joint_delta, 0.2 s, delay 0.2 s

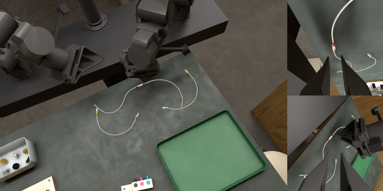R joints 48 -26 146 19 75 94, 194 -24 153, 22 64 -74, 58 52 62, 22. L joints 42 -2 138 23 70 -41, 249 86 52, 3 -48 -87, 100 4 1, 22. Camera 573 29 637, -41 5 -91, 35 93 -11

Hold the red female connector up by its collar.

L503507511478496485500
